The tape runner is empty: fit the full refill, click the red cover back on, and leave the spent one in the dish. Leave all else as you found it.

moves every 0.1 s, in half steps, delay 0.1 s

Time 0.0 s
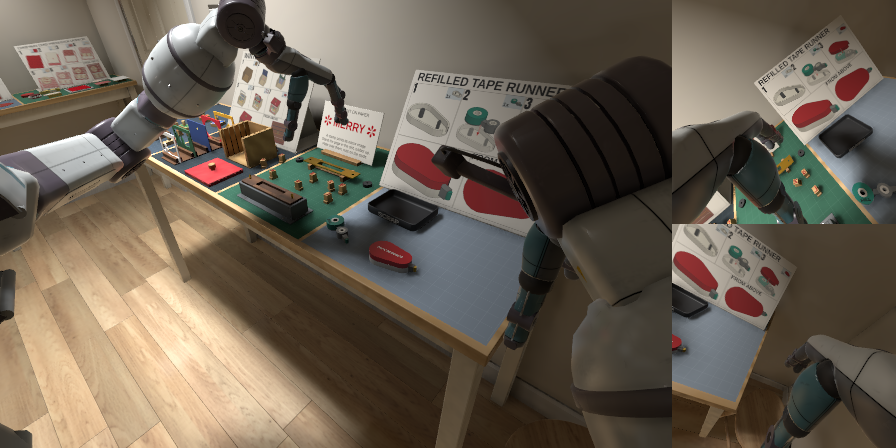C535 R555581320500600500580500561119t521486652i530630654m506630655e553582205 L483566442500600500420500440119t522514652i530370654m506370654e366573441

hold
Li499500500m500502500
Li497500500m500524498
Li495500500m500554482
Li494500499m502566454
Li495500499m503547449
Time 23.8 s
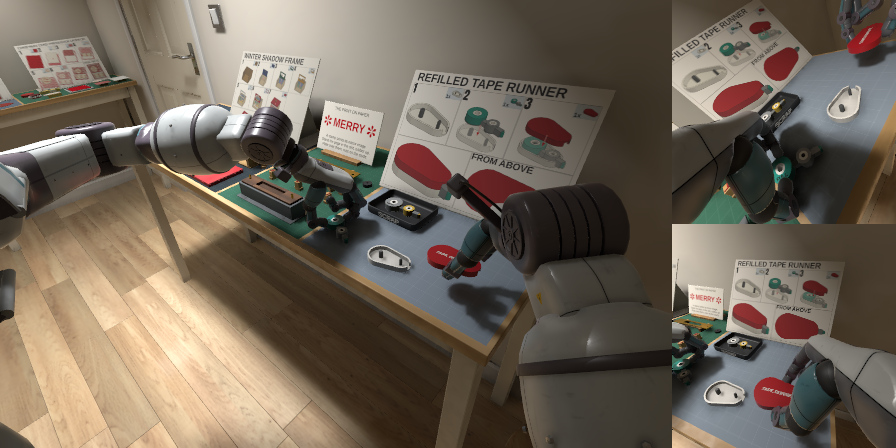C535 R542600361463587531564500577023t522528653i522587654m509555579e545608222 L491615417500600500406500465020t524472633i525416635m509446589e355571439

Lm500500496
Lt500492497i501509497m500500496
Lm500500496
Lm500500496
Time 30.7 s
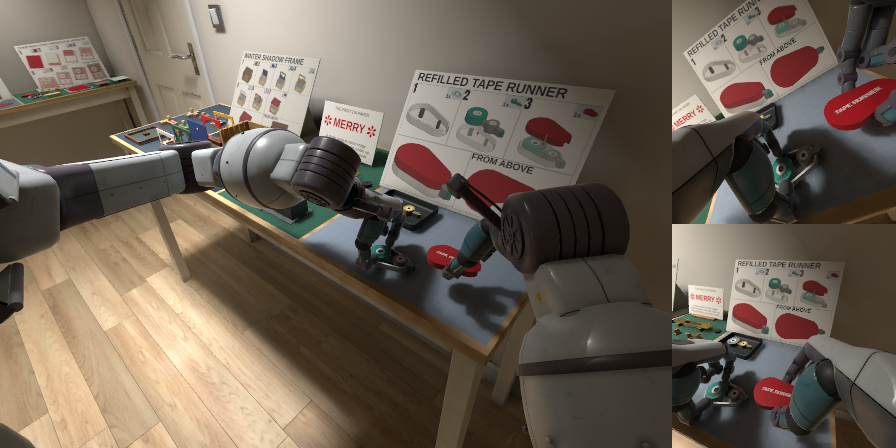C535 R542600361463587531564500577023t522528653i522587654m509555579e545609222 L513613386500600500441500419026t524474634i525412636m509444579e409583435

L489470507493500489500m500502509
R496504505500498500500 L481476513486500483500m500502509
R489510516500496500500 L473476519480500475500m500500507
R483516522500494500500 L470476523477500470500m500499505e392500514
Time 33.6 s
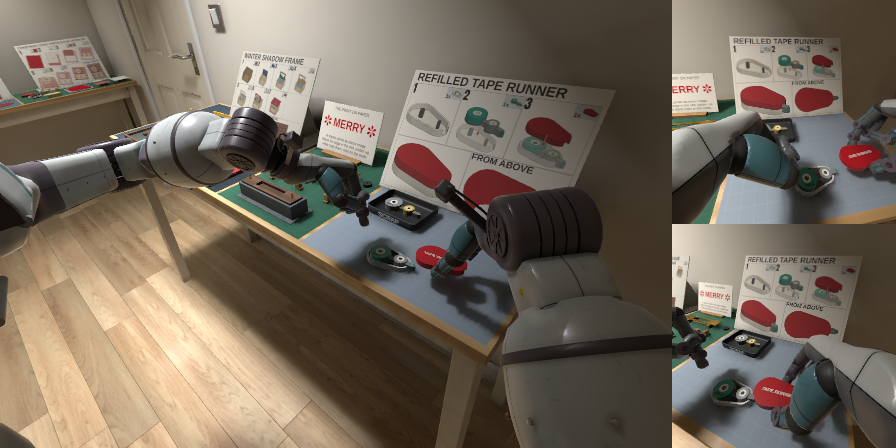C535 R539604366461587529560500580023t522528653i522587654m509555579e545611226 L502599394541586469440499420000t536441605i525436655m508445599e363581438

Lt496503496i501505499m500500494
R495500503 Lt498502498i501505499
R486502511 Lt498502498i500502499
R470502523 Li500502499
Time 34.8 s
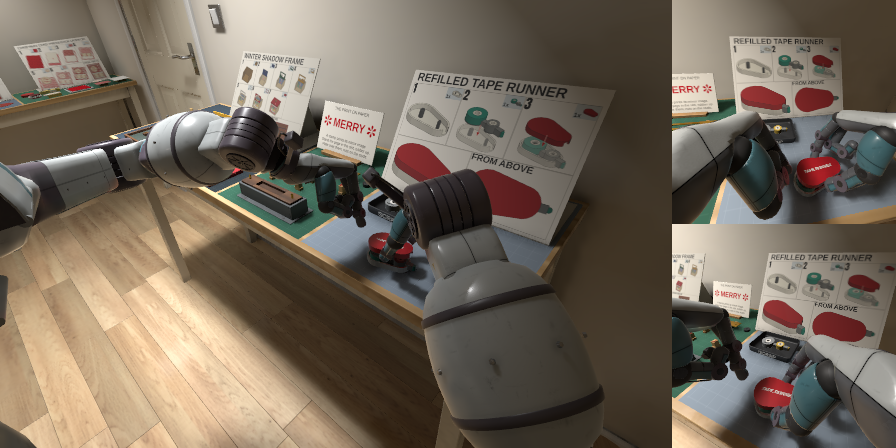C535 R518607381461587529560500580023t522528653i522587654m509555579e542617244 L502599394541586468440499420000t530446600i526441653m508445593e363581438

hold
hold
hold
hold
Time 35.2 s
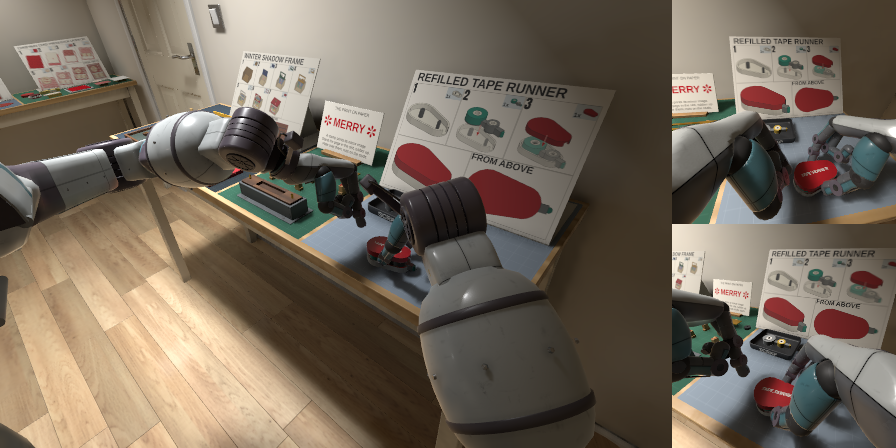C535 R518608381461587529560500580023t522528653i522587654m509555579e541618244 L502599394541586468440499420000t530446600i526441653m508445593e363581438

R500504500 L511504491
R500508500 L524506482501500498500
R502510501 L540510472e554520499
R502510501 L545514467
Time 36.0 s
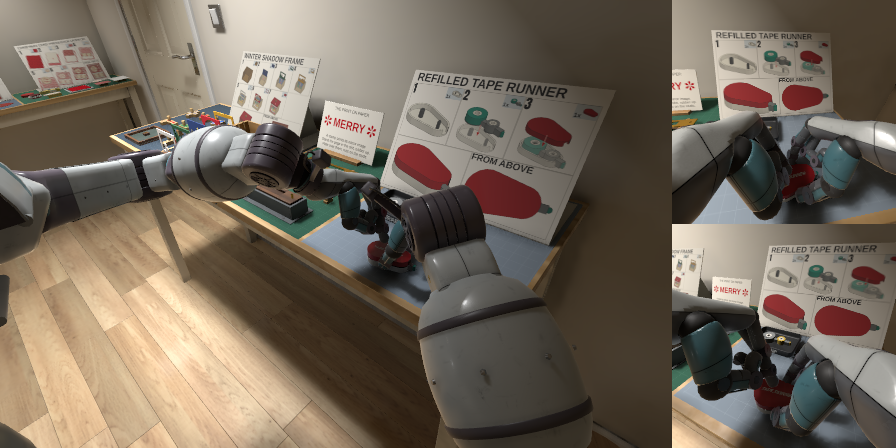C535 R518611381461587529560500580023t522528653i522587654m509555579e540619243 L514605385541586469440499420000t530446600i526441653m508445593e378590437

L505520497
L502516499
L502514501
R500500500 L501520502i499498501
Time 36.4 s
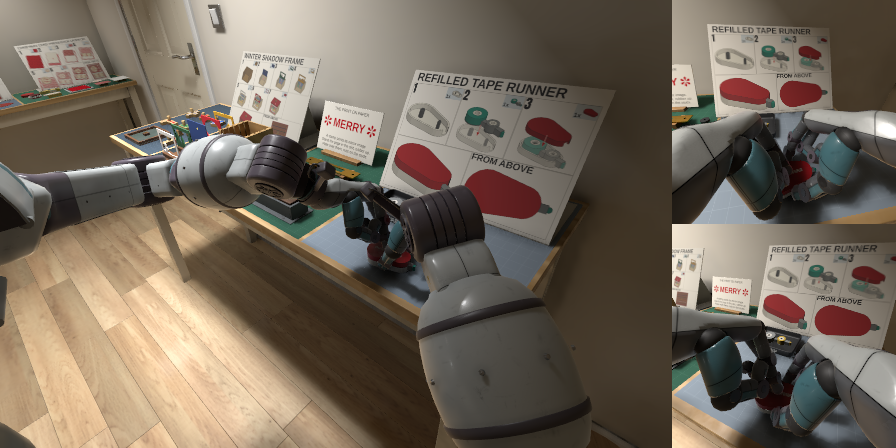C535 R518611381461587529560500580023t521528653i522587654m509555579e540619243 L515607385542585469440500420000t530447600i526442653m508445593e378591436

L499526502
L500530500i499497501
L500530500i499496501
hold
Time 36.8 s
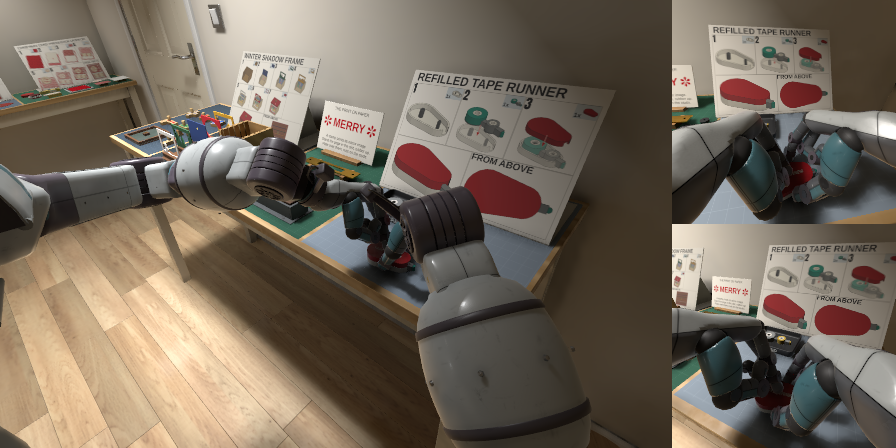C535 R518611381461587529560500580023t521528653i522587654m509555579e540619243 L515608385543585469440501420000t530447600i526443653m508445593e378592436

R502500501
hold
Li499495502
Li499494502
Li498494502
Li498492502
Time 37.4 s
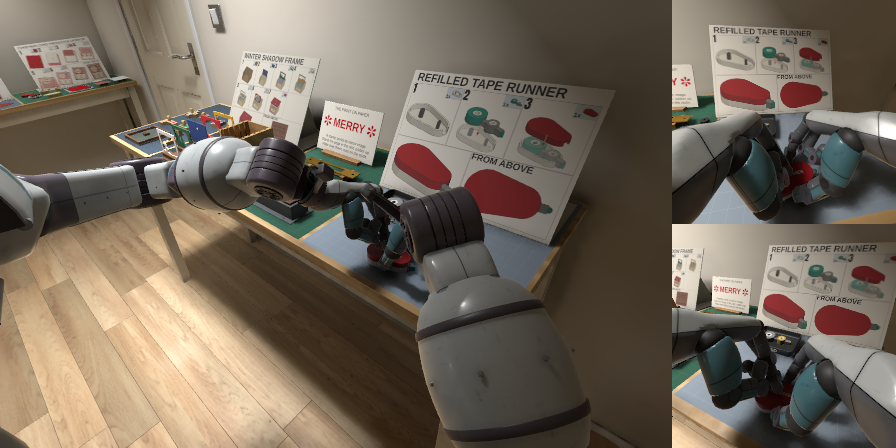C535 R518611381461587529560500580023t521528653i522587654m509555579e540619243 L515608386543585469440501420000t530446600i527443653m508445593e377592436

hold
Li498491503
L500528500
L498516499e504496501
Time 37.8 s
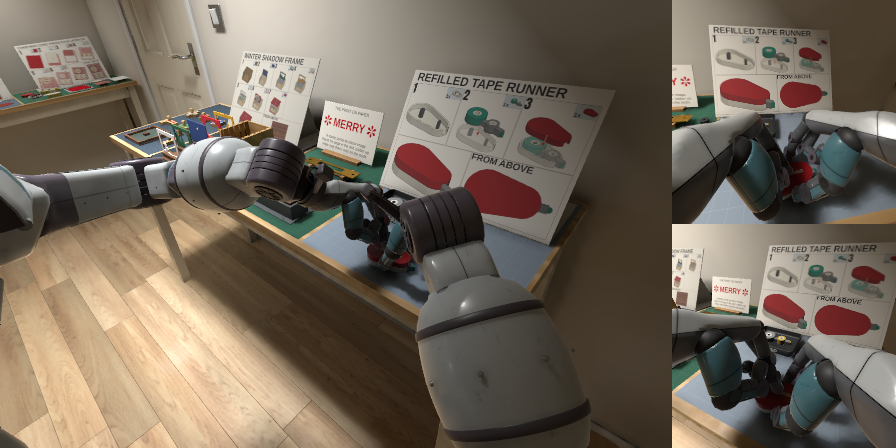C535 R518611381461587529560500580022t521528653i522587654m509555579e540619243 L515608385543585469440501420000t530447600i526443653m508445593e377592436

L496502501i498491503e501490504
L490484505e498484506
L481468513i498493502e485474508
R498496499 L462462529i500501500
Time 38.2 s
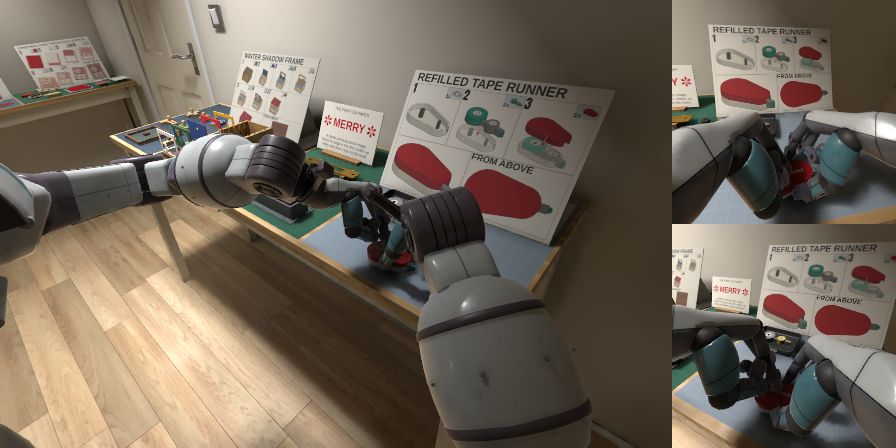C535 R518611381461587529560500580023t521528653i522587654m509555579e540619243 L513604386541585469440500420000t530446600i525434656m508445593e376589437

R498492499 L447466539i501506498
R498490499 L450478535
R500490500498500499500 L465486525
R502496501 L484494512i500502500
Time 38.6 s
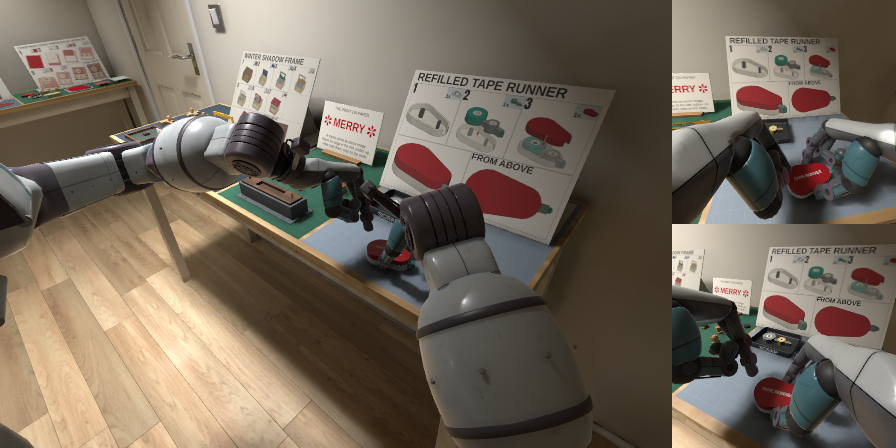C535 R518609381461587529560500580023t521528653i522587654m509555579e541618243 L504599393542585469440500420000t530446600i526440654m508445593e363582438

Li500502500
Li500501500
hold
hold
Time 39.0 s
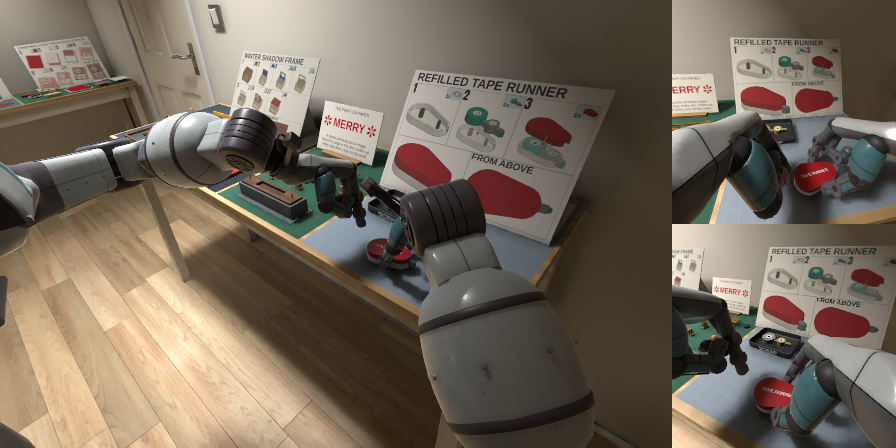C535 R518609381461588529560500580023t521528653i522587654m509555579e541617244 L502598394541586469440500420000t530446600i526440654m508445593e362581438

R500502500
R500508500
R500510500
R500510500t502522495i504478495
R500506500t500507499i501492499
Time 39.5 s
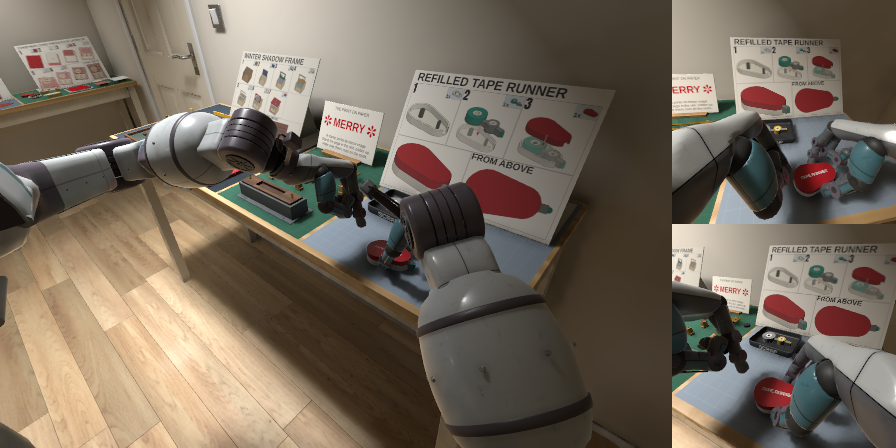C535 R518611381461588529560500580023t521528653i522587654m509555579e541618243 L502598394541586469440500420000t530446600i526440654m508445593e362581438

Rt500499500i499500500
Ri499500500
Ri500501500
Rt501500500
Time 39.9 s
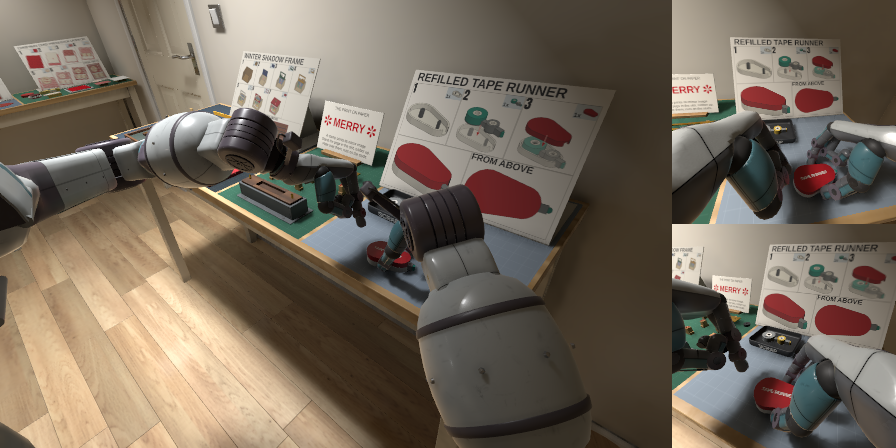C535 R518611381461588529560500580026t521526653i522589655m509555579e540618243 L502598394541586469440500420000t530446600i526440654m508445593e362581438

Rt501498500i500502500
Rt500493500i499506500m500499504
Rt500493500i499507500m500499508
Rt500496500i500504500m500499510
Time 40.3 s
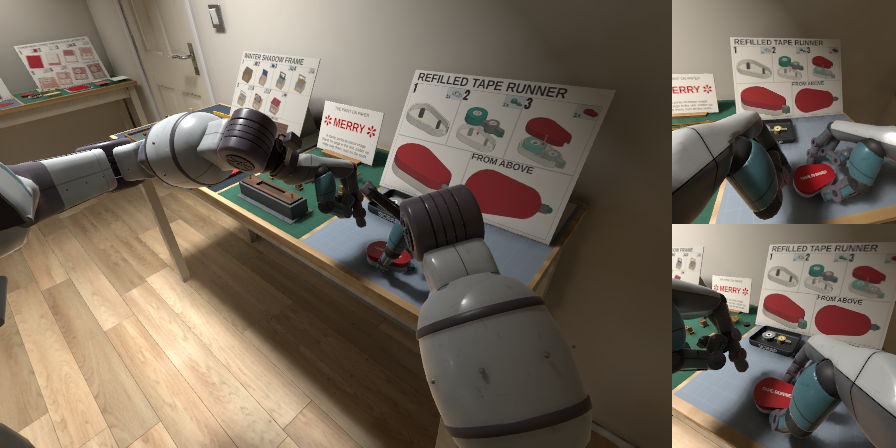C535 R518611381461588529560500580034t521520653i521595655m509554583e540618243 L502598394541586469440500420000t530446600i526440654m508445593e362581438

Rt500499500m500500508
Rt500501500i500499500m500500506
R500498500 L500498500
R502486499 L496490499
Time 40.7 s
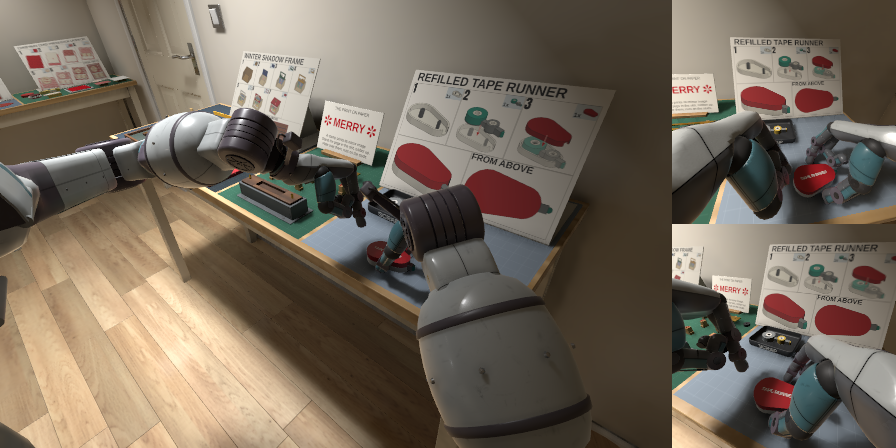C535 R518611381461588529560500580034t521520653i521596655m509554592e540618243 L502598394541586469440500420000t530446600i526440654m508445593e362581438

R504470495 L490478497
R505446483 L481456494
R507428469e520470496 L473436492e495464509
R508420450 L470426489502500501500e495458509
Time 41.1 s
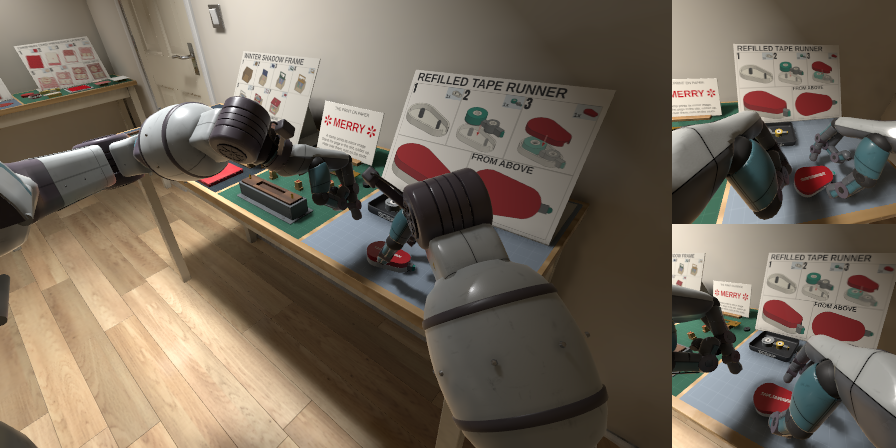C535 R519599377461587529560500580034t521520653i521595655m509554592e544613243 L498587392542585469440500420000t530446600i526440654m508445593e361577439

R506424437m500500501 L472430490
R507428433 L479448492
R506436437500498500500 L488466497
R505450454 L494486498
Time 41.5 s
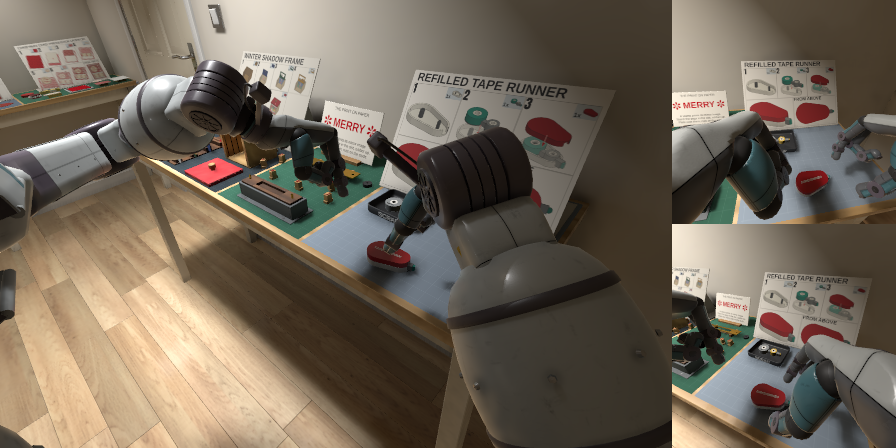C535 R521584363462588530560499580034t521520653i521595655m509554593e548606235 L494577391542586469440500420000t530446600i526440654m508445593e360571440

R502468471
R501486488
L502500501
R500500500
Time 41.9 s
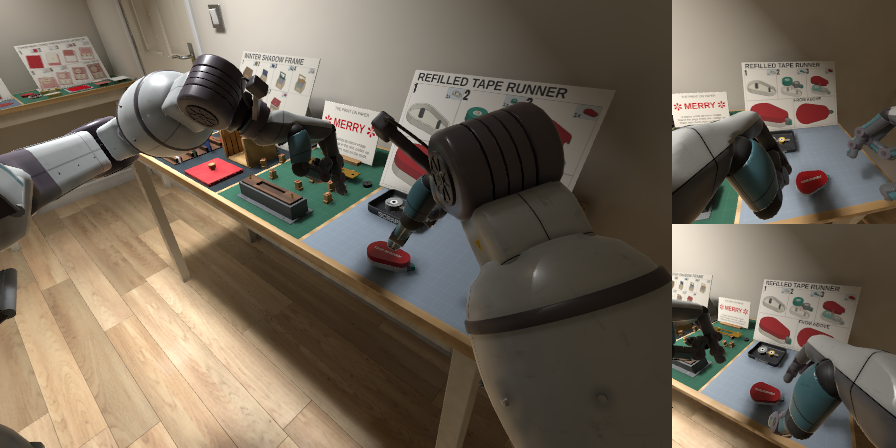C535 R521581360461588529560500580034t521520653i521595655m509554593e550603233 L494577391541586469440500420000t530446600i526440654m508445593e361571440

hold
hold
hold
hold
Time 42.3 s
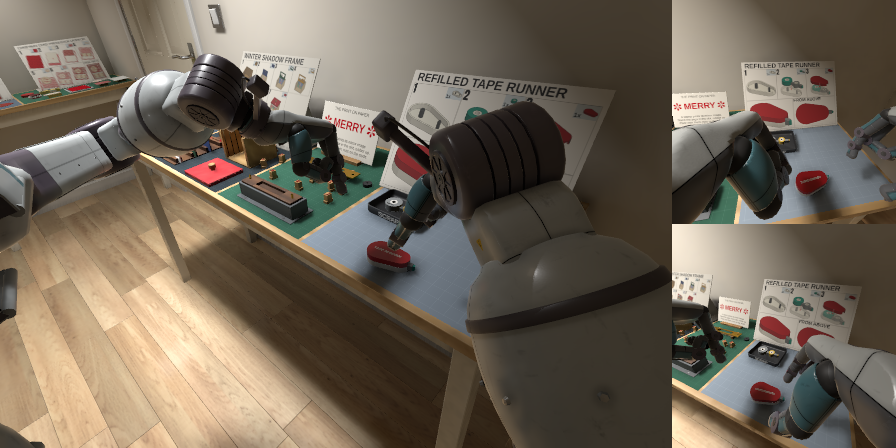C535 R521581360461588529560500580034t521520653i521595655m509554593e550603233 L494577391541586469440500420000t530446600i526440654m508445593e361571440

hold
hold
hold
hold
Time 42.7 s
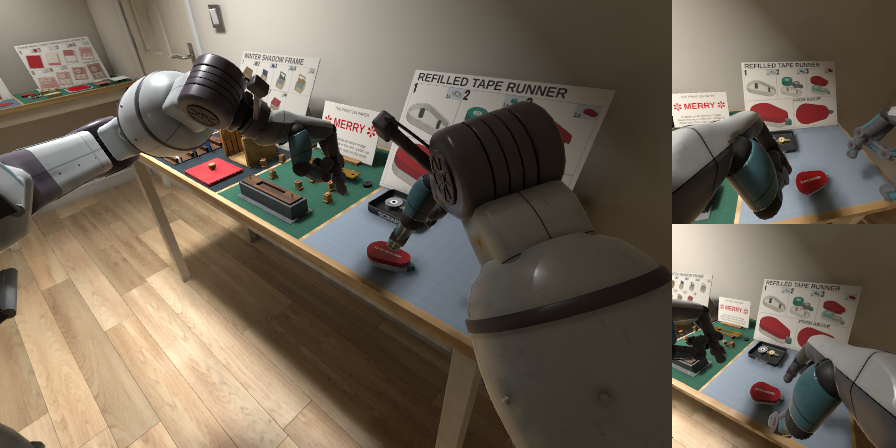C535 R521581360461588529560500580034t521520653i521595655m509554593e550603233 L494577391541586469440500420000t530446600i526440654m508445593e361571440

done
